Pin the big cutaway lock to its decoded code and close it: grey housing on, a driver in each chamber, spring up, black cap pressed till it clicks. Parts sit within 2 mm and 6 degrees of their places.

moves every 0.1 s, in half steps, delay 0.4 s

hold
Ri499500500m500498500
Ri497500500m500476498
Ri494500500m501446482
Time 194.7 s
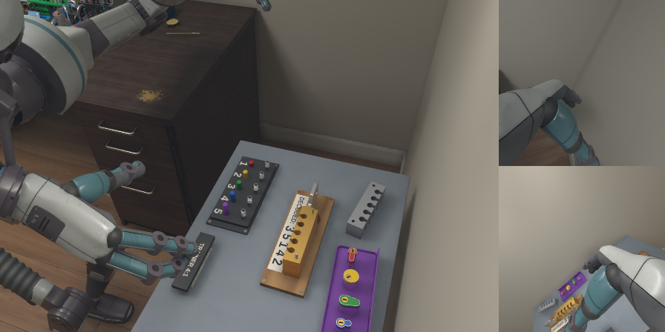C545 R459615350561554558552528419119t521486652i530630654m506630655e352649272 L507627531567557452450486414119t521513652i530370654m506370654e402666602

Ri493500499m502433454
Rm502451448
Rm502478462
hold
Rm501498492
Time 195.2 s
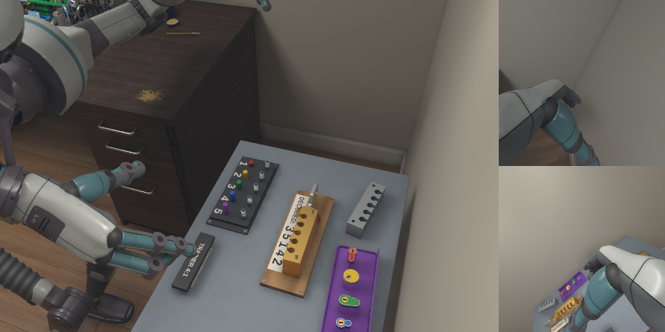C545 R459615350561554558552528419103t521486652i526629653m506590645e352649272 L507627531566557452450486414119t521513652i530370654m506370654e402666602

Rm500500494
R500496500m500500496 L500496500
R498484500e512502504 L498486500e504494497
R498470502e519496509 L498472502e507486495
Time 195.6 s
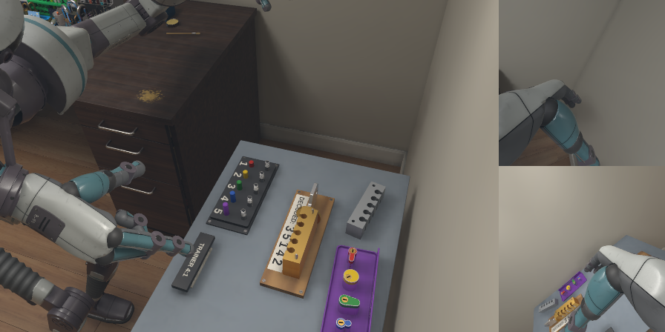C545 R459615350561554558552528419083t521486652i522625654m508554598e352649272 L507627531566557452450486414119t521513652i530370654m506370654e402666602

R498460502e517484508 L498458502e507474495
R500452500e521476511 L500450500e506460497
R500442500e525470511 L500440500e506450499
R500444500500500498500e521466511 L500444500e504450499
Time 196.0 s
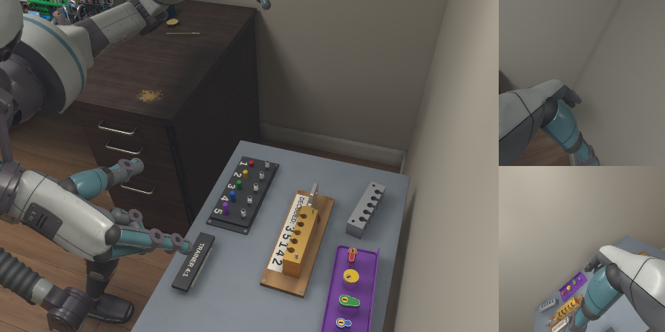C545 R459613350561554558552528419083t521486652i522625654m509554593e353649272 L507625531567557452450486414119t521513652i530370654m506370654e402666601

R500452500e511466508 L500452502500500500500e502460498
R500460500e505468505 L500460500e500466498
R500458500e507468507 L500460500e500466498
R500456500e507466507 L500458500e503464496
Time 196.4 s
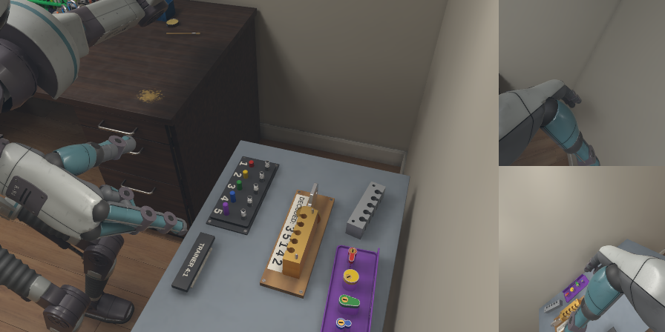C545 R459600350562553558552527419083t521486652i522625654m509554593e359642275 L507613531567557452450486414119t521513652i530370654m506370654e404655601

R500454500e507462507 L500454500e503460496
R500454500e507462507 L500452500e503460496
R500454500e507462507 L500454500e504462497
R500458500e507464507 L500458500e505466495
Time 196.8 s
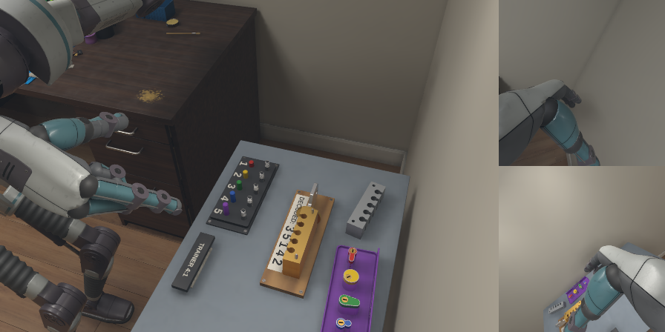C545 R459592350562553558552527419083t521486652i522625654m509554593e360637276 L507605531566557452450486414119t521513652i530370654m506370654e404649600

R502458500e507466507 L502458500e505466495
R502460500e507468509 L502458500e507470493
R502468498e503472508 L500468500e508480489
R502482498500500502500e499482508 L500484498e508496485
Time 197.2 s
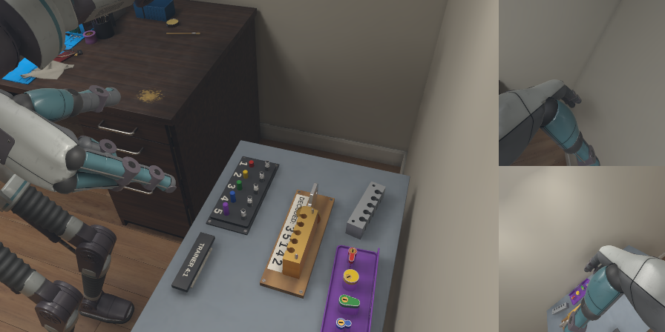C545 R458582350562553558552527419083t521486652i522625654m509554593e362628278 L507594531567557452450486414119t521513652i530370654m506370654e406638599

R502496500e503496506 L502496498e508508487
R502502500e505504505 Le507506493
hold
hold
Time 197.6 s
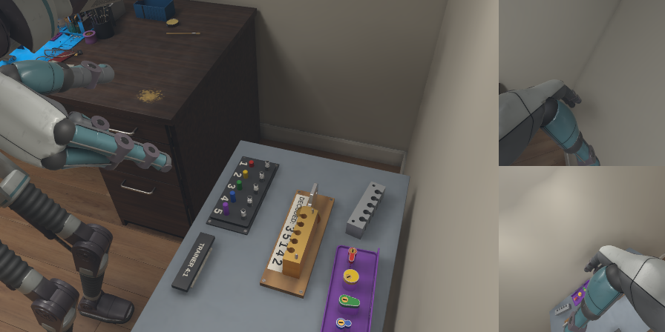C545 R459575350561554558552528419083t521486652i522625654m509554593e362622279 L507587531566557452450486414119t521513652i530370654m506370654e407634597

hold
R502510518492494501500t500501500i499498500
R507526537484488502500t500505501i499494500
R513538552476482501500t500508501i500492500
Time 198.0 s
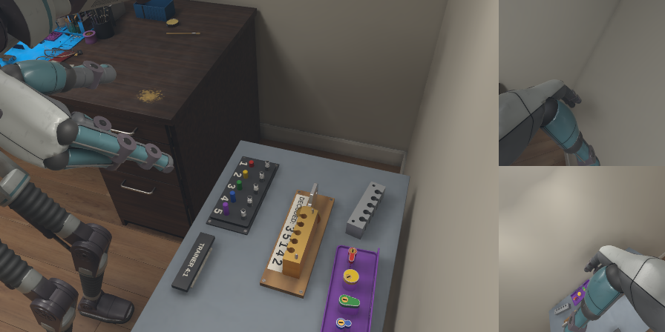C545 R459576350561554558552528419083t521486652i522625654m509554593e363623280 L507588531566557452450486414119t521513652i530370654m506370654e408636596

R516542559471478502500t500510501i500493499
R516544565471476502500t500510500
R514546564471478502500t500511500i500495499
R514548564471478502500t500511500i500493500
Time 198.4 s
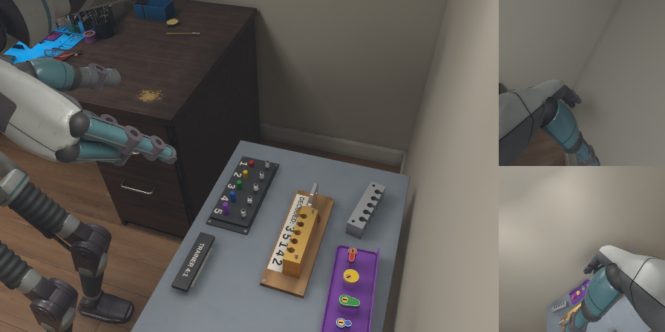C545 R460579355557559557556522420076t522489653i521617656m509554593e365623281 L507587531567557452450486414119t521513652i530370654m506370654e408635596

R514546564471478502500t500511500i500490500 L500500500
R514546564471476502500t500511500i500489500
R514546564471476502500t500511500i500489500
R514548564471478502500t500511500i500489500e545494526
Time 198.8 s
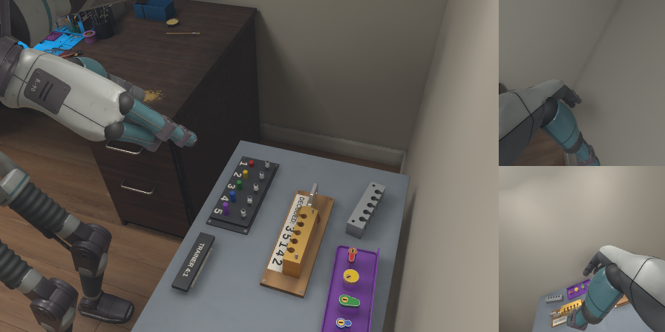C545 R463591370546573551570505429057t522504653i522609655m509554593e375624285 L507587531567557452450486414119t521513652i530370654m506370654e408635596

R513546566471478502500t500510500i501489500
R513546566471478502500t500509500i501489500
R513548566471478504500t500509500i501489500
R513548566471476502500t500509500i501494500
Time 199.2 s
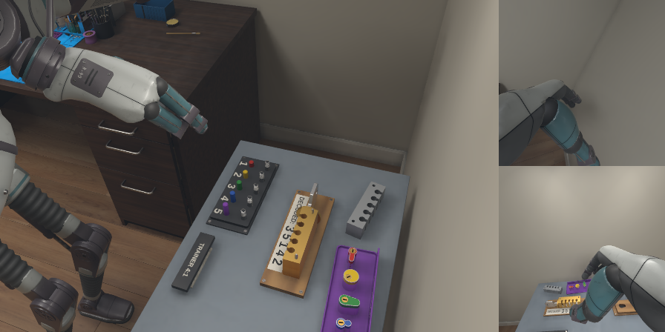C545 R466601383537584541581493442037t522518653i522596655m509554593e385625290 L507587531567557452450486414119t521513652i530370654m506370654e408635596

R514548564471476502500t500510500i501494500
R514552564471478502500t500500499
R512552562473478503500t501509498i502486497m500500497e545494538
R512554560473478503500t500501500i500499500m500501500e542494536
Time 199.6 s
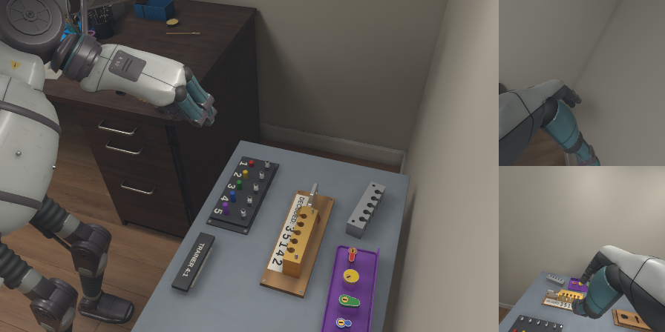C545 R468612396529592527589484458020t521529653i523583655m509554593e396624298 L507587531567557452450486414119t521513652i530370654m506370654e408635596

R512556558471476502500m500500501e541496538
R511560558471476502500t499501501e541500542
R509560556471478502500t500506499i500494498m500500499e539500541
R509562552471478502500t501515496i502484495m500499496e535500539
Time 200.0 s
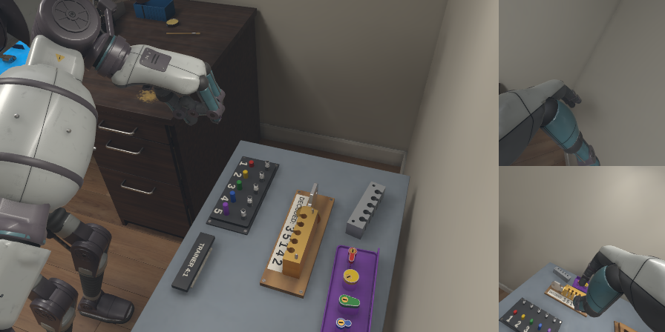C545 R471622407525596514595479475009t522535652i524574654m509554592e404624304 L507587531567557452450486414119t521513652i530370654m506370654e408635596

R510566550471476502500t500499500i500501500m499500500e533502539
R508568547473476503500t500496501m500500501e530504536
R506570545473478503500t499493502e529504538
R507570541471478502500i499504501
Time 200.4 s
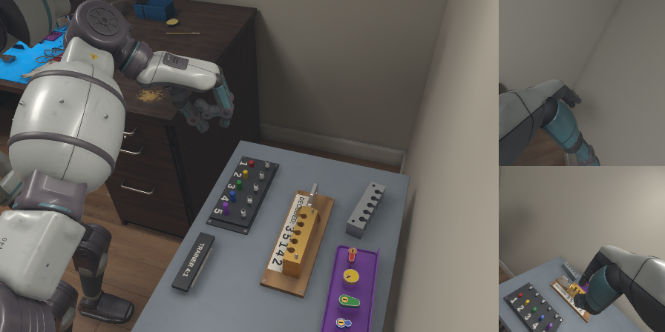C545 R473636420522597494598478498002t522541652i524572653m509554592e414623315 L507587531567557452450486414119t521513652i530370654m506370654e408635596

R505572541471476502500
R505574537473476503500
R504576533473478503500e522506535
R505572527482486502500e516510530
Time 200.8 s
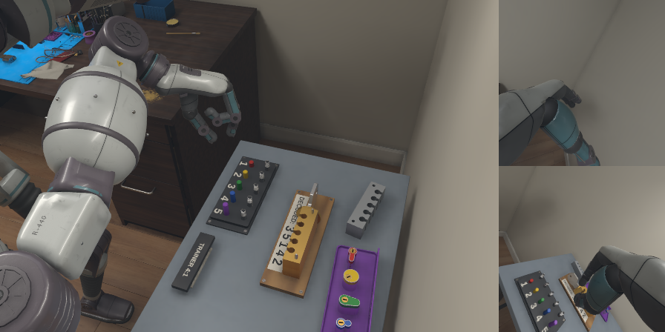C545 R474649428522595480597481516008t522537653i524578654m509554592e419624321 L507587531567557452450486414119t521513652i530370654m506370654e408635596

R503562525492494501500e511520526
R504550519
R502536512
R501520506
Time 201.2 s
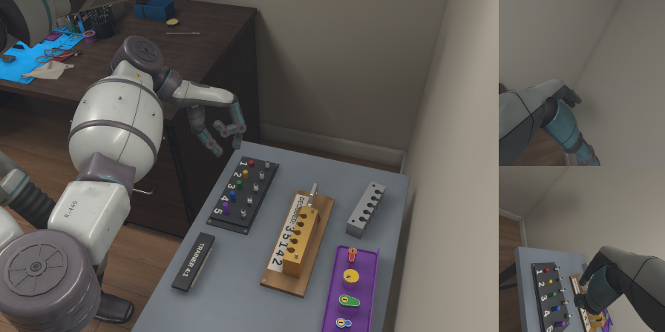C545 R476666435525590463593489535009t521537653i523579655m509554592e426626331 L507587531567557452450486414119t521513652i530370654m506370654e408635596

hold
hold
R500498498500498500500
hold
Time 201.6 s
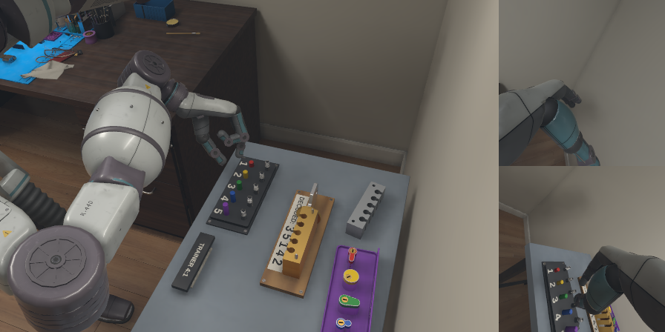C545 R476674438524590463593490536009t521537653i523579655m509554592e426630334 L507587531567557452450486414119t521513652i530370654m506370654e408635596

R500500500
hold
hold
hold
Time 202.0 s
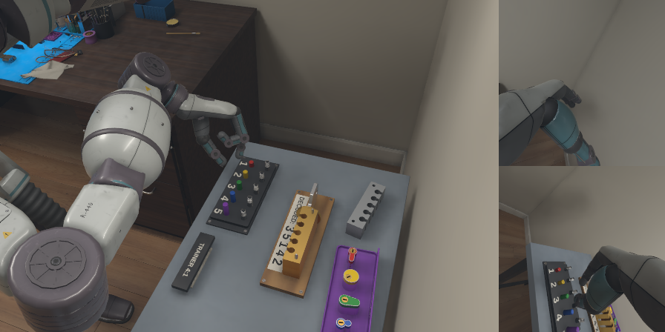C545 R476675438525589463593489536009t521537653i523579655m509554592e426630333 L507587531567557452450486414119t521513652i530370654m506370654e408635596

R505512495
R510526489500502500500
R514540484
R516548484e487518488
R512550487e489518490
R507546491e491518495
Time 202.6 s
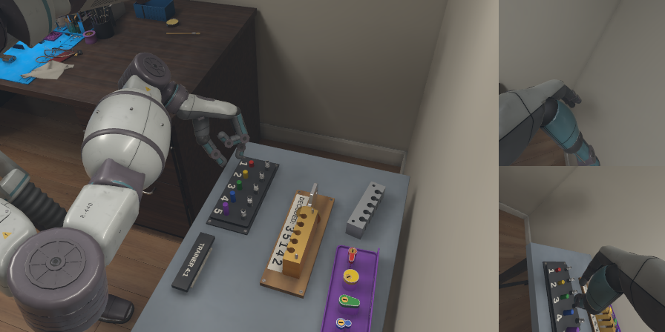C545 R477676437525589463593489536009t521537653i523579655m509554592e425632333 L507587531567557452450486414119t521513652i530370654m506370654e408635596

R503536496e492518497
R500526500e494514499
R500516500e496510501
Re498502500
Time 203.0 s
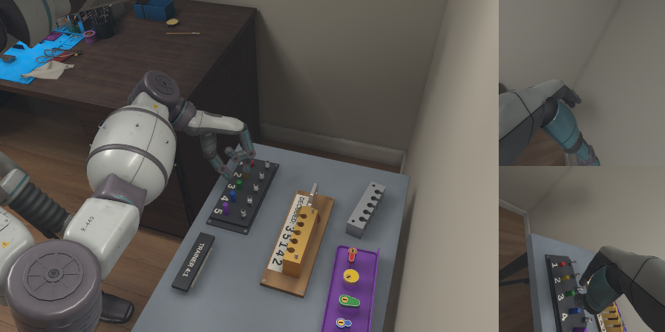C545 R479685434524589462593490536009t521537653i523579655m509554592e423635331 L507587531567557452450486414119t521513652i530370654m506370654e408635596

hold
R500500500
hold
hold
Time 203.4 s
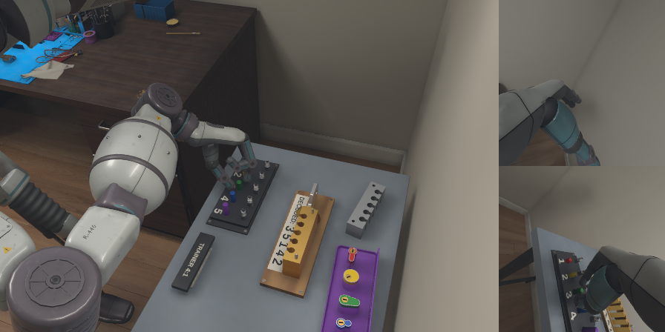C545 R480691434524589463593490536009t521537653i523579655m509554592e422638331 L507587531567557452450486414119t521513652i530370654m506370654e408635596

R498502500t500503500i500497500
R498504500t500504500i500496500
R498504500i501496500
Rt500503500i501495500
Rt500503500i501496500
Rt500503500i500496500
Rt500503500i500495500
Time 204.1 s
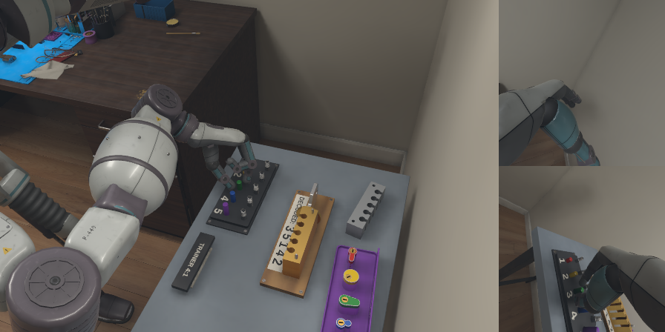C545 R480691434525589463593489536005t521540653i524576655m509554592e422638331 L507587531567557452450486414119t521513652i530370654m506370654e408635596

Rt500501499i500498499
Rt500504499i501495498m500500498
R500498500t501508498i502492497m500499496
R500482500
